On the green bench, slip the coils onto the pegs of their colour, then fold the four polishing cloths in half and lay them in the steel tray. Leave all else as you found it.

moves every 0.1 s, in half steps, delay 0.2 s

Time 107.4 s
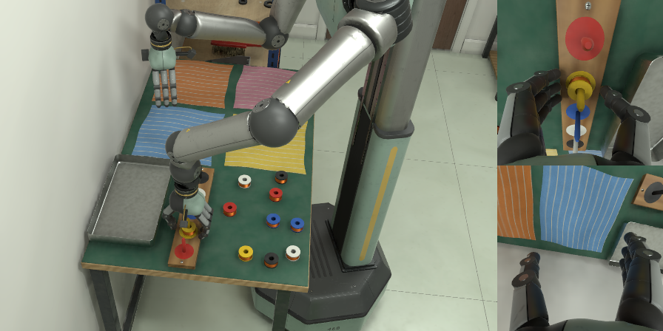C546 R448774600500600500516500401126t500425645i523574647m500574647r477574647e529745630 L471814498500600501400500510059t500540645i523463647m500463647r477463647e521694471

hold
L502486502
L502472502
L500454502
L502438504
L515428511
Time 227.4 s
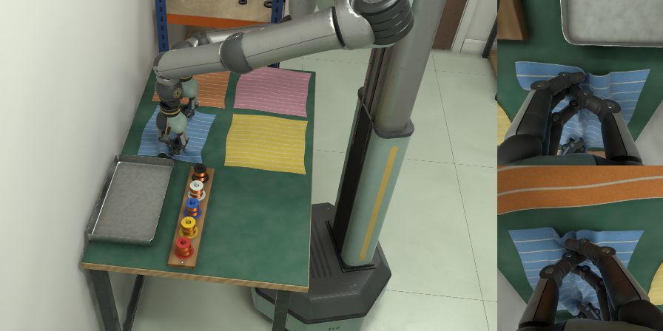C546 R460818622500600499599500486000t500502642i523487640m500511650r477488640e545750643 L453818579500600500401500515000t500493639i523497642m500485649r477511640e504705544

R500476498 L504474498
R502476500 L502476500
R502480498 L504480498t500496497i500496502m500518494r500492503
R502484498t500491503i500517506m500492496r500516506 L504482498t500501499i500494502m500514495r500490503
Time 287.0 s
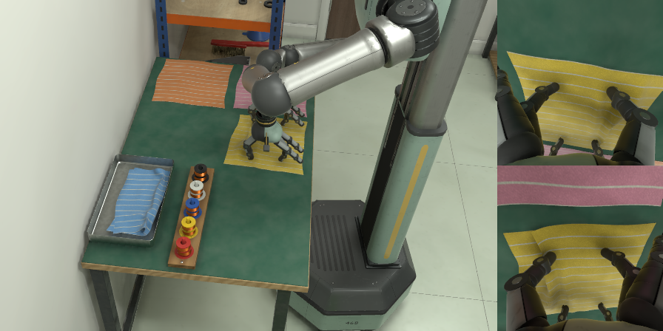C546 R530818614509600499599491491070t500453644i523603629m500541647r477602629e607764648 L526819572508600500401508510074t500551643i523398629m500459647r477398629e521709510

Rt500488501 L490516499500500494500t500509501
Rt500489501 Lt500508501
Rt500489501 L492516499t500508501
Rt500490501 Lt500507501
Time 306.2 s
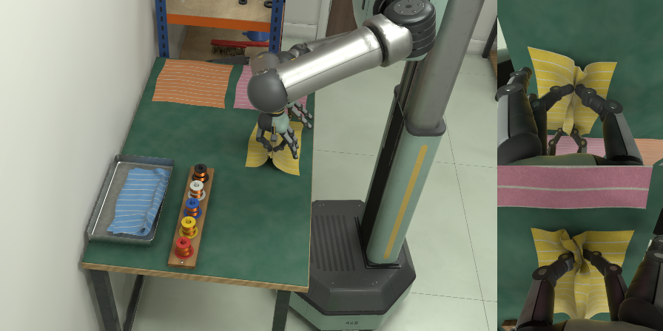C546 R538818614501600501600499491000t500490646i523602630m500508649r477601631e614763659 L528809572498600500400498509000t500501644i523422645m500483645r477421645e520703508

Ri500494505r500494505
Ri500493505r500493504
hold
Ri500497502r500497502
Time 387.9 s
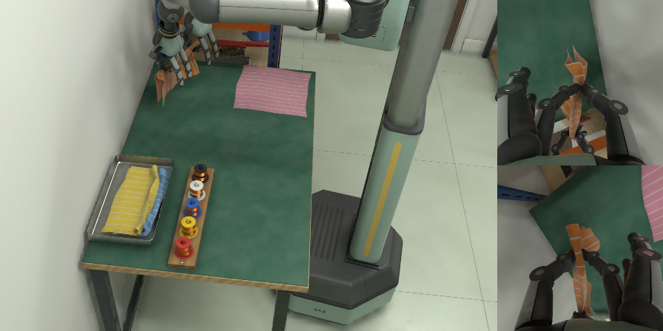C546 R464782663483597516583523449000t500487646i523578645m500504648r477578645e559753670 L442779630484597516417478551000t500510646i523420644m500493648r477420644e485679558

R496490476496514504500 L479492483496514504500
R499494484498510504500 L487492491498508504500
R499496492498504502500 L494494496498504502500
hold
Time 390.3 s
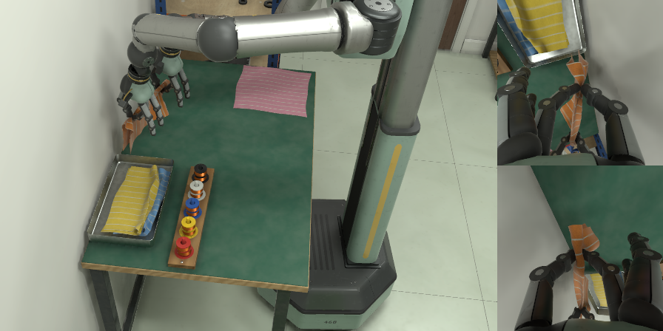C546 R443781596478597508592524467000t500487646i523578645m500504648r477578645e528752638 L427777558478597508409476533000t500510646i523420644m500493648r477420644e497676509

B511518564
B510515554
B509512544
B506509533
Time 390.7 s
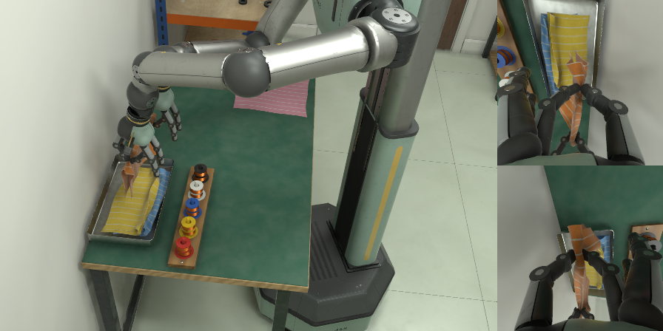C546 R442781557476597504596524486000t500487646i523578645m500504648r477578645e517752616 L434777518476597504404476514000t500510646i523420644m500493648r477420644e511676484

B503505519
hold
hold
hold
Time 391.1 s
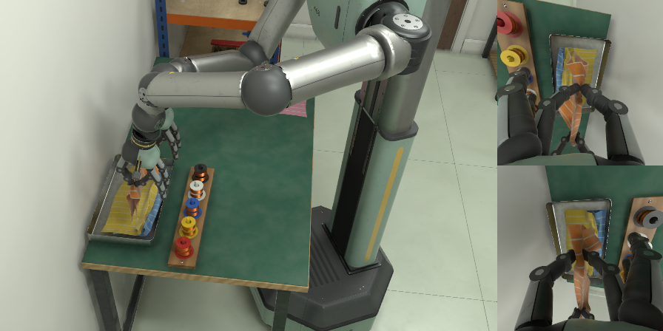C546 R443781545476597502597524492000t500487646i523578645m500504648r477578645e514752608 L438777505476597502403476508000t500510646i523420644m500493648r477420644e517676476

hold
R502498498
hold
hold
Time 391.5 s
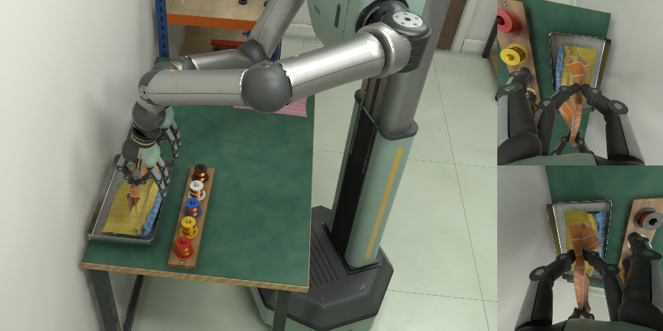C546 R443781546476597502597524492000t500487646i523578645m500504648r477578645e514752608 L437777505476597502403476508000t500510646i523420644m500493648r477420644e517676476

hold
R494500502504500500500 L494500504500500502500
R484504503508500501500 L484504503502500504500
R472508504510500501500 L476508504504500504500
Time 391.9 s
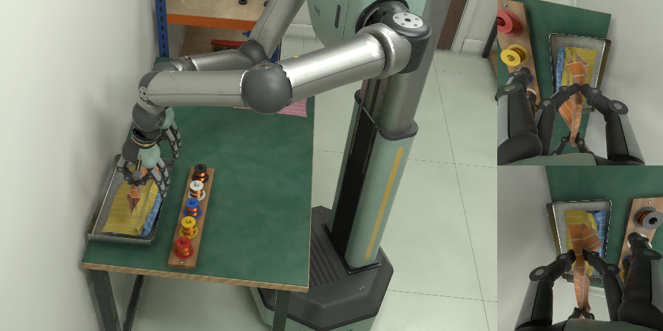C546 R442781545476597503597524492000t500487646i523578645m500504648r477578645e513751608 L437777505476597502403475508000t500510646i523420644m500493648r477420644e517677476

R466510504512500501500 L470510504504500506500
R466510506514502501500 L466510506505502508500
R466508506514502501500 L466510506505502508500
R466508506514500501500 L468510504505500508500
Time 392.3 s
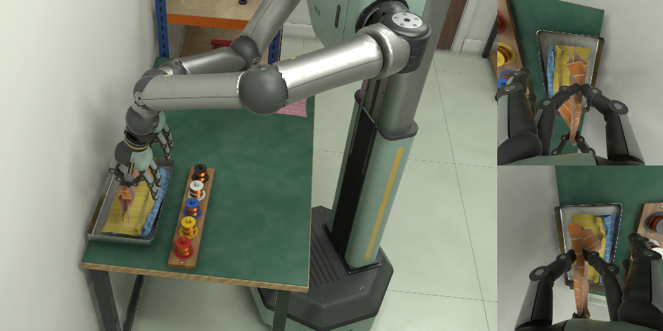C546 R435783546476596513597525494000t500487646i523578645m500504648r477578645e506746606 L430779506472596506404471508000t500510646i523420644m500493648r477420644e515680479

R468508506514500503500 L470510506505500508500
R476506504510500501500 L476506506504500506500
R484504503508500501500 L486502503502500504500
R494500502 L494500502
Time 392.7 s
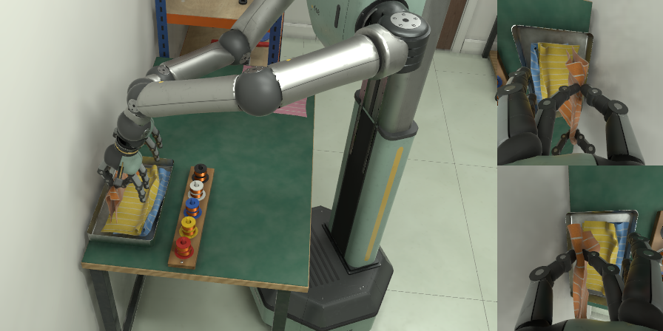C546 R428785547475594522596526496000t500487646i523578645m500504648r477578645e499740604 L423782507468594509406467507000t500510646i523420644m500493648r477420644e514684483

hold
hold
hold
hold
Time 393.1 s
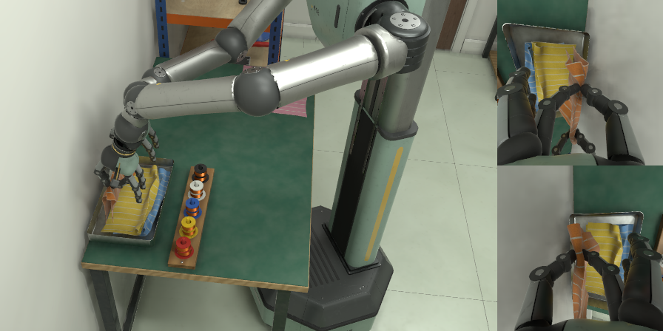C546 R427786547474594524596527497000t500487646i523578645m500504648r477578645e498739603 L422782507467594509406466507000t500510646i523420644m500493648r477420644e513684483

hold
hold
hold
R502498502
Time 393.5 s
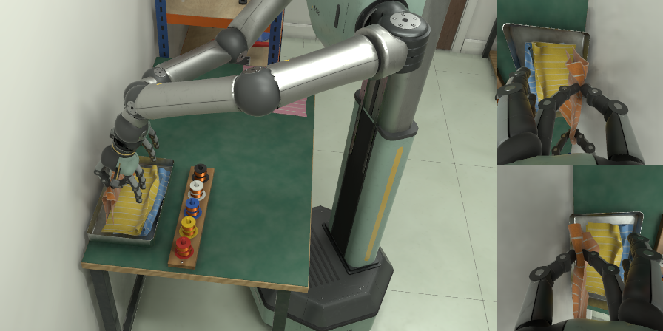C546 R427786547474594524596527497000t500487646i523578645m500504648r477578645e498739603 L422782507467594509406466507000t500510646i523420644m500493648r477420644e513684483

R498502502 L500502502500500502500
R492508503500500504500 L494508502500500506500
R488512503500498506500 L490514503503500508500
R486516505501498508500 L488516503503500510500
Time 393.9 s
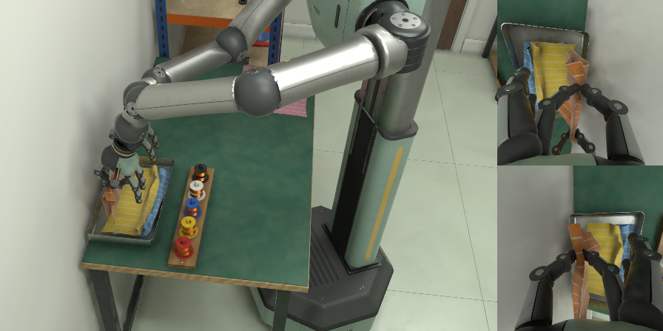C546 R426786547474593524596528497000t500487646i523578645m500504648r477578645e498738603 L421783507466593509407465507000t500510646i523420644m500493648r477420644e513685483

R486516503501498508500 L488518503501498510500
R486516503501498508500 L488516503501498510500
R486516505501498508500 L488516505501500510500
R486516505501498508500 L492518503501500510500
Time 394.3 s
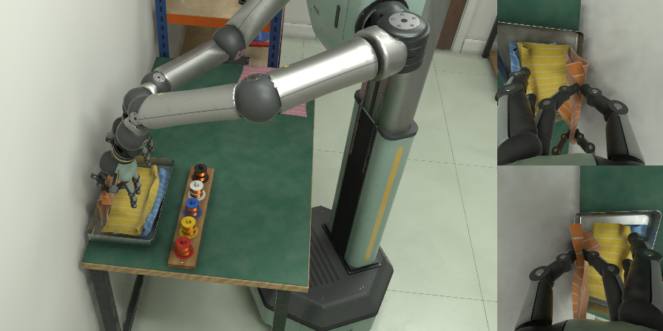C546 R422791548468591525594534499000t500487646i523578645m500504648r477578645e496737605 L417787507458590510410458506000t500510646i523420644m500493648r477420644e514689483

R492518503 L496518502
R500518502498500500500 L502518502500500496500
R506516500498500494500 L508518501499500492500
R510516501499502492500 L512518501497500492500
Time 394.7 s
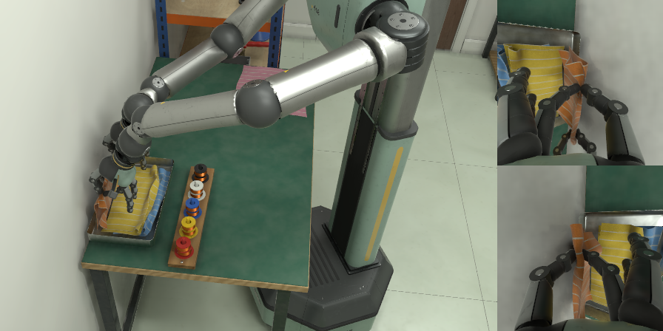C546 R420794548465590525593537499000t500487646i523578645m500504648r477578645e495737606 L416791508455589511411454506000t500510646i523420644m500493648r477420644e514692483

R514514499499502492500 L516516501497502490500
R516512501497502492500 L516512499499502490500
R516510501497502492500 L516510499499500490500
R516508499499502490500 L516510501499500490500
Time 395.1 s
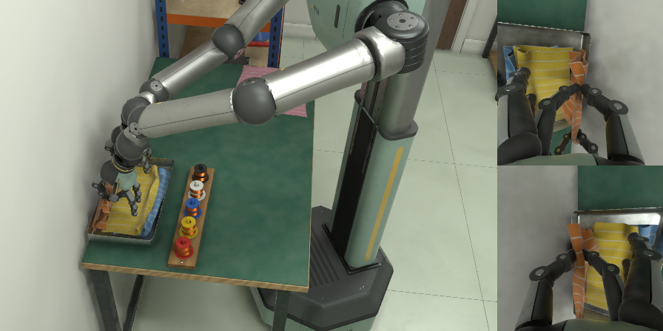C546 R422799548471593524595531498000t500487646i523578645m500504648r477578645e496737603 L418796507463592510408462507000t500510646i523420644m500493648r477420644e512695488

R516506499499502490500 L516508501499500490500
R516506501499502492500 L516508499497500490500
R516508501499502492500 L516508499497500490500
R516506501499502492500 L518506501499500490500
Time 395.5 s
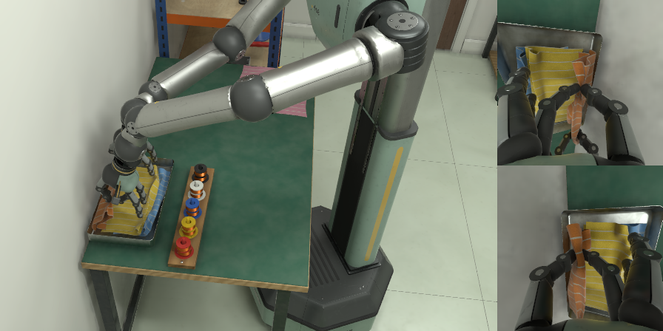C546 R425801547478595524597524496000t500487646i523578645m500504648r477578645e497737601 L421798507470595509405469507000t500510646i523420644m500493648r477420644e511696493

R518504501499502492500 L518508501499502490500
R520508501499502490500 L522510497497502490500
R520508499499502490500 L526512498499500492500
R522508499499502492500 L528512498499500492500
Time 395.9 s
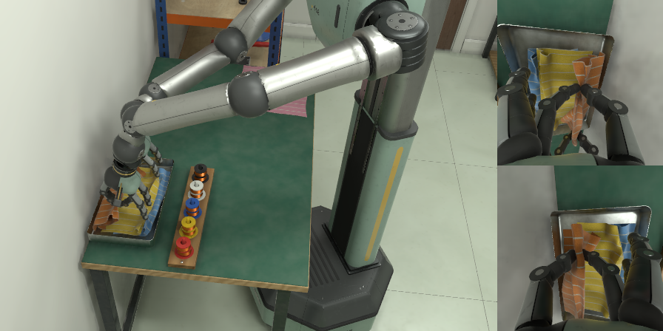C546 R429803547485596524598517494000t500487646i523578645m500504648r477578645e498737599 L424801507477597509403476508000t500510646i523420644m500493648r477420644e510697497

R524508498499502492500 L528512498499500492500
R522508501497502492500 L528512500497500492500
R522510501497502492500 L528512498497500492500
R524512500500502494500 L528512500
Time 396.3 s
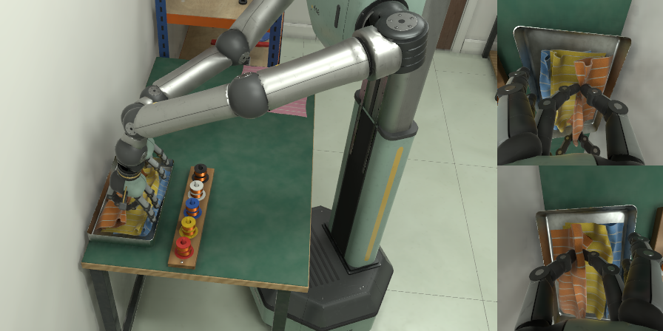C546 R433805546491597523599511493000t500487646i523578645m500504648r477578645e500737598 L430804506483598508402482508000t500510646i523420644m500493648r477420644e510698497

R522510501500502494500 L526510498500500496500
R520508499500500494500 L524508496
R516504499500500496500 L518504501500502498500
R508500501 L510500501
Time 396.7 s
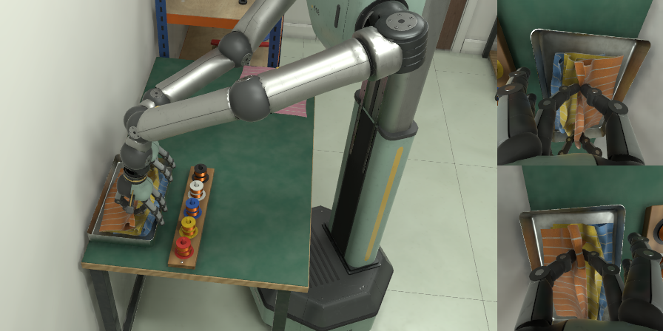C546 R437808546496597523599506492000t500487646i523578645m500504648r477578645e502738597 L435807506486599508401486508000t500509646i523420644m500493648r477420644e511699495

hold
hold
hold
hold
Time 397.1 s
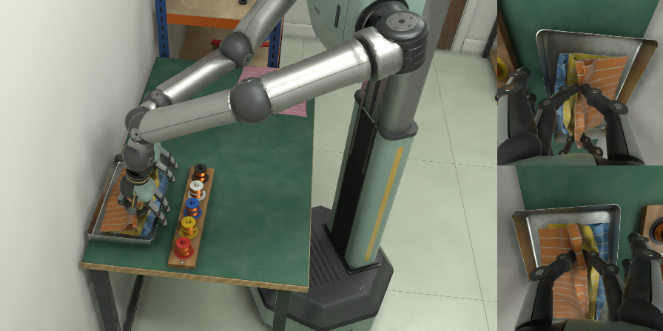C546 R438808546497597523600505491000t500487645i523578645m500504648r477578645e502739597 L435808506487599508401486509000t500509646i523420644m500493648r477420644e511699494

R502498502 L506498500
hold
hold
hold
hold
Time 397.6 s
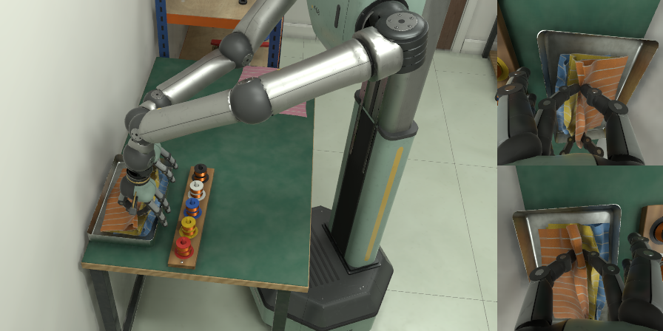C546 R438808546497597523599505491000t500487645i523578645m500504648r477578645e502739597 L436808505487599508401486509000t500509646i523420644m500493648r477420644e511699494

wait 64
R506500502 L506498502
R512500501498500500500 L510500501500500498500
R514502501496500498500 L512502499500500496500
R514502503496500498500 L512502501500500496500
R512500501496500498500 L512500501
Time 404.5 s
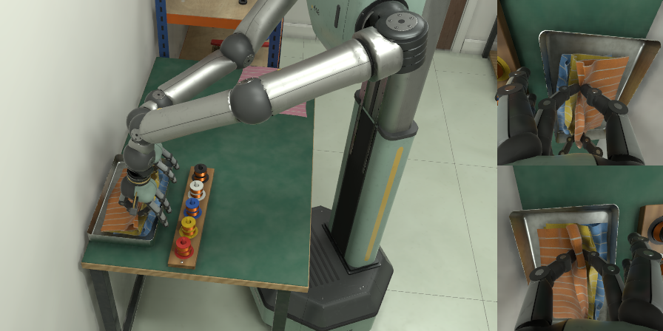C546 R440809546497598521600504491000t500487645i523578645m500504648r477578645e504740598 L437808505488599508401488509000t500509646i523420644m500493648r477420644e511699494

R510502501 L512500501500500498500
L508500499500500498500
R504498502
hold
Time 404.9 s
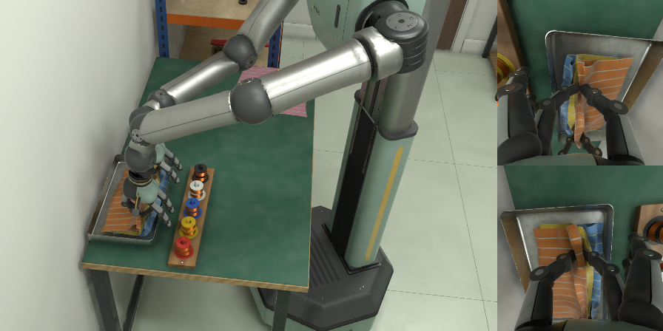C546 R442810546498598520600503491000t500487645i523578645m500504648r477578645e505742599 L438809505490599508401489509000t500509646i523420644m500493648r477420644e511699494

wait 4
R504498502t500514494i500500499m500478488r500501499 L504496502t500492497i500499499m500513494r500499499
R506496502t500507496i500508496m500489493r500509496 L504494502t500498498i500492496m500505496r500492496
R506494502t500496499i500516491m500507498r500519489 L506492502t500508499i500485491m500493498r500486492
R508494501t500490500i500517490m500516499r500519488 L506490502t500513499i500481487m500486498r500483489
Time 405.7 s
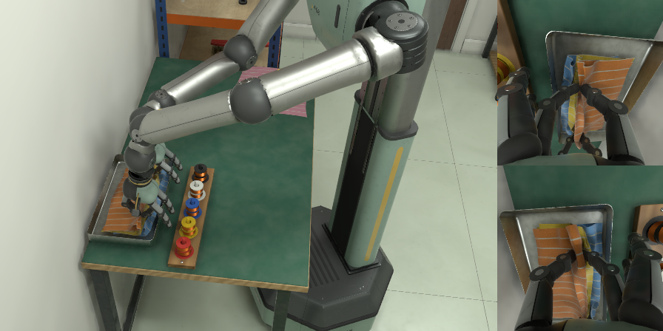C546 R442810546498598520600503491000t500487645i523578645m500504648r477578645e505742599 L438809505490599508401490509000t500509646i523419644m500493648r477420644e511699494

R510490501498500500500t500489500i500513491m500518499r500516488 L506486500t500513500i500485489m500485500r500485489
R512486501i500512491m500513500 L508482501m500490500r500490492
R512482501498500500500t500496500m500506500 L510482501t500504500
R514480501m500501500 L510480501m500499500
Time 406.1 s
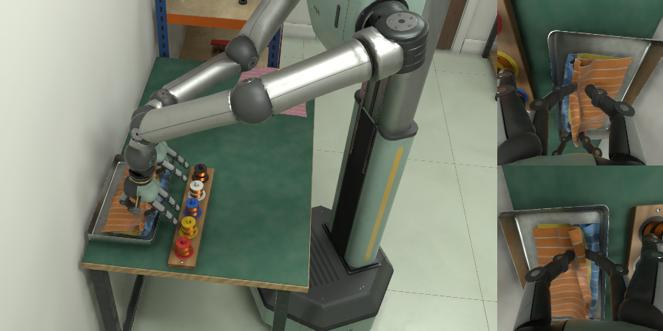C546 R443808546498598519600503491021t500480645i523596634m500518646r477599632e507744600 L439807505490599508401489509022t500520645i523399631m500481646r477401632e512697491

R512476501498500500500 L508474501r500499499
R510470501496500502500 L506468502
R508464503494500502500 L506466504
R508458507494500502500 L504462506
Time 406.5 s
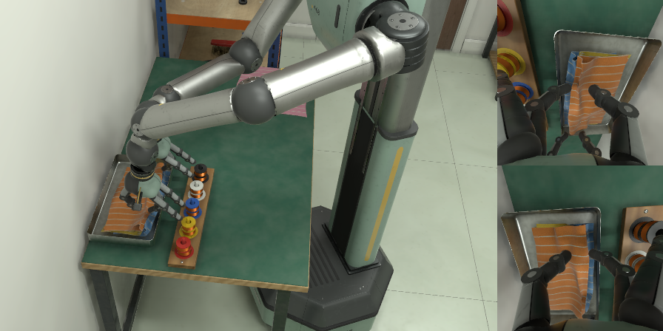C546 R446803546498598517600504491026t500477645i523603629m500521646r477602630e510746601 L440802505490599508401489509026t500523645i523397629m500479646r477398629e513693487

R507456508494500504500 L504460504
R507458508496500504500 L504462504
R504464506496500502500 L504468504
R504474504 L502476504
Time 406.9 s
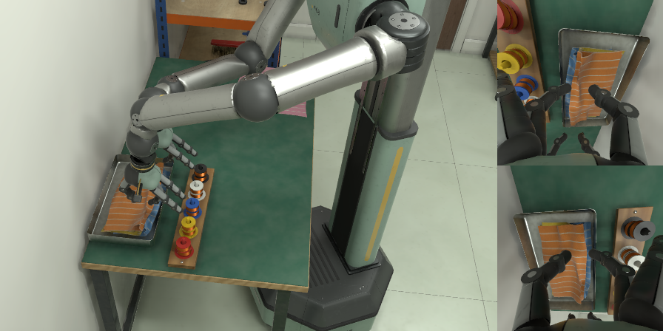C546 R447795547495599513599506491026t500477645i523603629m500521646r477602630e514749602 L441794506490599508401489509026t500523645i523397629m500479646r477398629e513688484

R502486504498500502500 L502486502
hold
hold
hold
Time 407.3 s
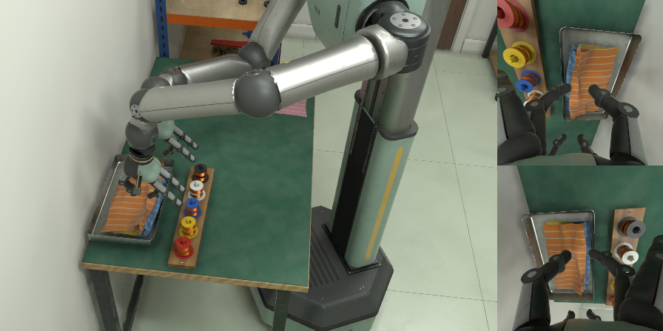C546 R447790547494599511599507491026t500477645i523603629m500521646r477602630e515750602 L441790506490599508401489509026t500523645i523397629m500479646r477398629e513686483

Rt500492500i500495504m500497501r500493506
Ri500493506
Rt500492500i500493506m500497501r500493506
Rt500493500i500493505m500497501r500493505
Ri500493505m500496500r500493505
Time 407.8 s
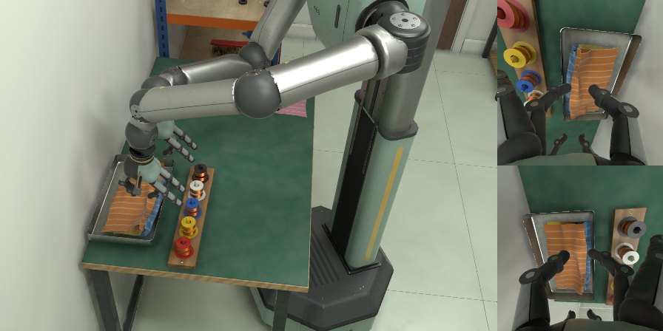C546 R447790547494599511599507491030t500471645i523598633m500519647r477597634e515750602 L441790506490599508401490509026t500523645i523397629m500479646r477398629e513686483

Ri500493505m500495500r500493505
Ri500492505m500495499r500492505
Ri500492505m500495499r500493504
Rm500496499r500496502
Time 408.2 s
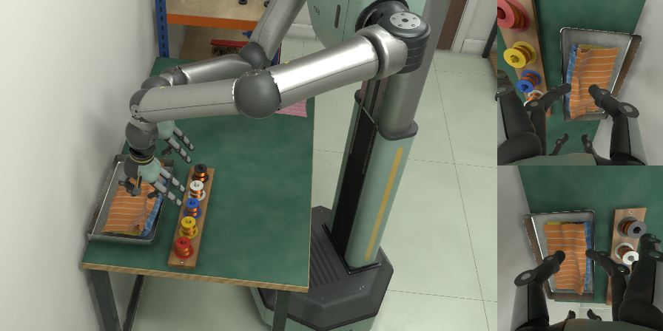C546 R447790547494599511599507491031t500466645i523590639m500515647r477589640e515750602 L441790506490599508401490509026t500523645i523397629m500479646r477398629e513686483

Ri500495503r500496502
Rr500496502
Ri500498501r500496502
R502500502r500496502 L502500502
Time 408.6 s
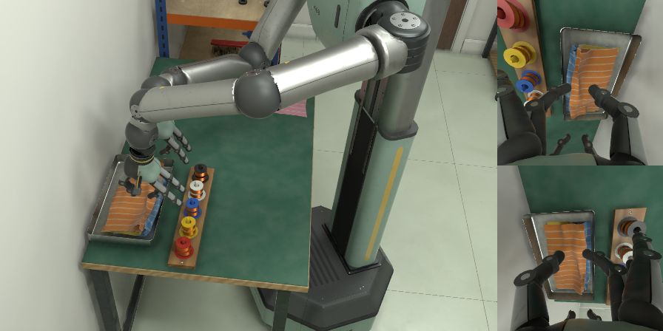C546 R447790547494599511599507491027t500466645i523583643m500511647r477583643e515750602 L441790506490599508401490509026t500523645i523397629m500479646r477398629e513686483

R502508502498500498500 L500508500
R504520504496500496500i500499500 L500520496498500498500
R506530506494500496500 L498528494496500496500
R506534506492500497500i500499500r500499500 L496532494
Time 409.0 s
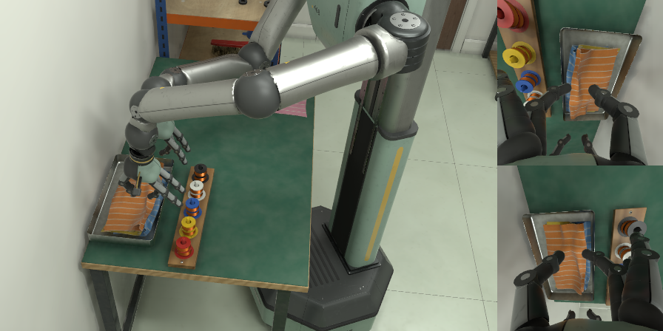C546 R447792547495599510599506491027t500466645i523581645m500510647r477579645e515750602 L441792506491599508401490509026t500523645i523397629m500479646r477398629e513688485

R506536506492500497500i500497501 L495534492498500498500
R506536506492500497500i500497501r500499500 L497536492498500496500
R506534506492500497500i500497501r500498501 L497534492496500496500
R506532506492502497500i500497501r500497501 L498532494
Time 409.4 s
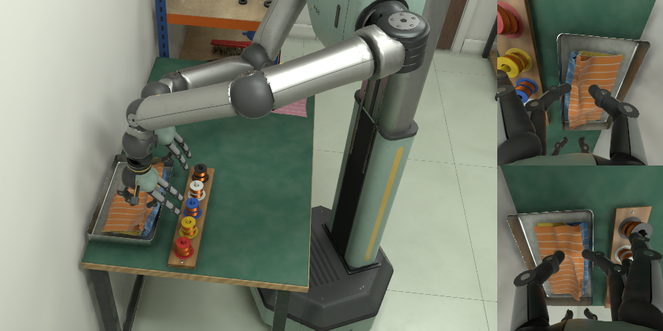C546 R448799548497600505600503491027t500466645i523579645m500510647r477577646e517751603 L439798504493600506401492509026t500523645i523397629m500479646r477398629e511692490

R504526504i500497501 L500528496498500498500
R502522502 L504522498
R502518502 L504516502
R502512502 L504512500
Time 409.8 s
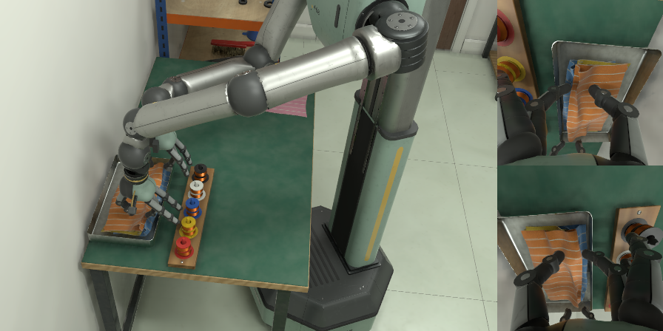C546 R449806549500600500599500490027t500466645i523575646m500510647r477575647e519753605 L438806502496600504401495510026t500523645i523397629m500479646r477398629e509699500

hold
hold
R502498500
L506498502
